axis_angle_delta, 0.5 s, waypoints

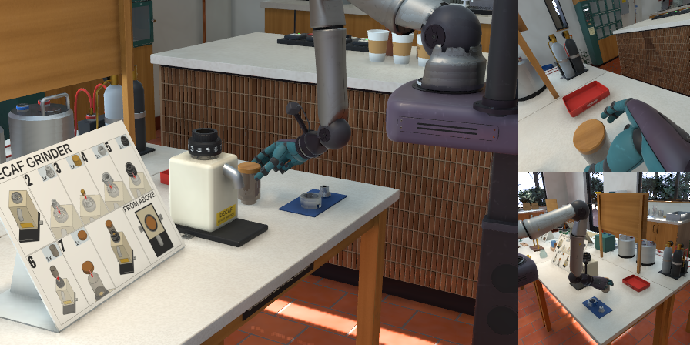R 529 -134 85, 68 34 -65, 45 -89 0, 79, tips 15 0 125, 24 93 125, 6 93 125, -10 41 64, -22 39 58. Base. Camera -216 1616 675, 37 -88 -30, -92 -39 1

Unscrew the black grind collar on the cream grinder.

position: -1.9 2.4 8.4; rotation: -0.45 0.06 0.89 32.9; gripper: 9.4; thumb: 0.0 -0.7 0.0; index: 0.0 0.8 0.0; middle: 0.0 0.8 0.0; ring: 0.0 0.0 0.1; little: 0.0 0.0 0.1
base: 0.0 0.0 0.0
